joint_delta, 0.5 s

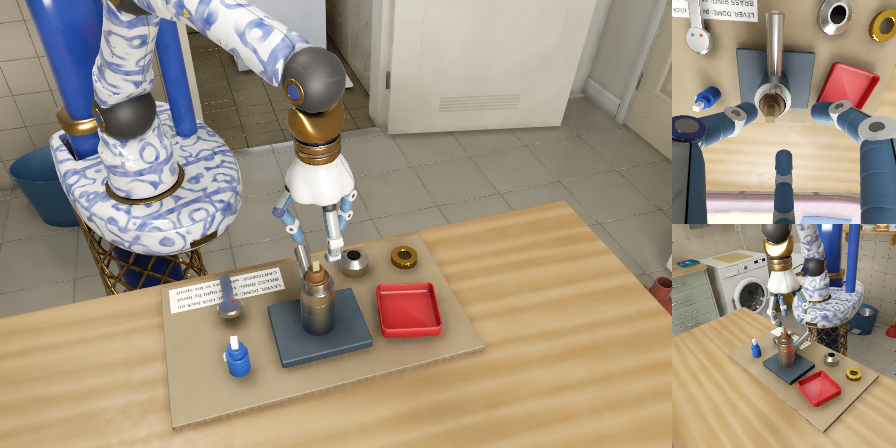R joints -5 27 9 78 -3 75 -29, 558 100 211, 0 2 -100, 74 68 1, 55, tips 0 -36 147, 31 18 147, -31 18 147. Torso joints 515. Camera 1063 -245 781, -60 44 -67, 60 80 -1

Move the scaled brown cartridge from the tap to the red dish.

R512519488565499414512499t500500500i500500500m500500500
